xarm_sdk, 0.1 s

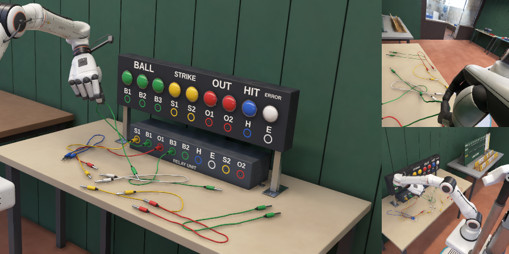R 646 24 236, 22 -27 -94, -76 -65 1, 0, tips 25 56 155, 26 75 157, 10 64 89, -14 61 79, -31 60 72. Base. Camera -639 -1308 755, 77 56 -30, 60 -80 7
arm.set_servo_cartesian([645.9, 24.0, 236.0, 179.6, -20.0, -49.7])
arm.set_gripper_position(0)
arm.move_thumb(24.7, 56.4, 155.2)
arm.move_index(26.4, 74.6, 157.2)
arm.move_middle(9.6, 64.2, 88.9)
arm.move_ring(-14.1, 60.6, 79.5)
arm.move_little(-31.1, 59.6, 72.4)
base.move(0.0, 0.0, 0.0)

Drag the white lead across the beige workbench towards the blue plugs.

arm.set_servo_cartesian([645.9, 24.0, 236.1, 179.7, -20.1, -49.7])
arm.move_thumb(25.5, 64.1, 151.2)
arm.move_index(28.3, 67.4, 153.2)
arm.move_middle(9.6, 63.6, 89.2)
arm.move_ring(-14.2, 60.2, 79.5)
arm.move_little(-30.6, 59.5, 72.5)
